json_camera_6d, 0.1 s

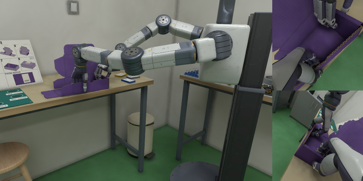R -201 -62 1238, -18 96 20, -79 -2 -62, 14, tips 15 35 123, 21 64 125, 4 64 125, -13 64 121, -28 62 109. L -285 0 1116, 12 99 0, 45 -6 -89, 0, tips 16 -39 122, 21 -53 121, 5 -53 121, -13 -58 120, -28 -59 109. Camera 1186, 3 -95 -31
{"right": {"position": [-0.201, -0.062, 1.238], "rotation": [0.590, 0.267, -0.762, -0.787, -0.018, -0.616], "gripper": 0.014, "thumb": [0.015, 0.035, 0.123], "index": [0.021, 0.064, 0.125], "middle": [0.004, 0.064, 0.125], "ring": [-0.013, 0.064, 0.121], "little": [-0.028, 0.062, 0.109]}, "left": {"position": [-0.285, 0.000, 1.116], "rotation": [0.885, -0.110, 0.452, 0.449, -0.058, -0.892], "gripper": 0.000, "thumb": [0.016, -0.039, 0.122], "index": [0.021, -0.053, 0.121], "middle": [0.005, -0.053, 0.121], "ring": [-0.013, -0.058, 0.120], "little": [-0.028, -0.059, 0.109]}}

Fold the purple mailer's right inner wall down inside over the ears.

{"right": {"position": [-0.202, -0.064, 1.238], "rotation": [0.587, 0.270, -0.764, -0.783, -0.050, -0.620], "gripper": 0.000, "thumb": [0.018, 0.063, 0.110], "index": [0.020, 0.047, 0.119], "middle": [0.004, 0.053, 0.121], "ring": [-0.013, 0.062, 0.120], "little": [-0.027, 0.061, 0.109]}, "left": {"position": [-0.284, 0.019, 1.117], "rotation": [0.887, -0.116, 0.447, 0.440, -0.082, -0.894], "gripper": 0.000, "thumb": [0.018, -0.059, 0.113], "index": [0.020, -0.048, 0.120], "middle": [0.004, -0.056, 0.122], "ring": [-0.013, -0.060, 0.120], "little": [-0.027, -0.060, 0.109]}}
